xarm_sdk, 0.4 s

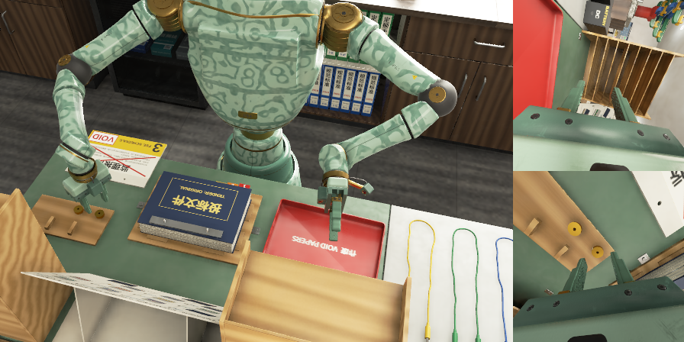R 522 -345 66, 0 -1 -100, -86 52 0, 44. L 540 301 144, 97 10 -20, 20 1 98, 50. Base. Camera 1254 255 1147, -65 -13 -75, -20 98 0
right.set_servo_cartesian([522.5, -344.8, 66.4, -179.9, -0.6, -121.1])
right.set_gripper_position(340)
left.set_servo_cartesian([540.4, 300.9, 143.6, 101.4, -0.6, 95.8])
left.set_gripper_position(385)
base.move(0.0, 0.0, 0.0)

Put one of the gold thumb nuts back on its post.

right.set_servo_cartesian([525.2, -344.9, 29.3, -179.8, -0.1, -121.2])
right.set_gripper_position(309)
left.set_servo_cartesian([540.5, 300.6, 143.5, 101.5, -0.6, 95.8])
base.move(0.3, 0.0, 0.0)
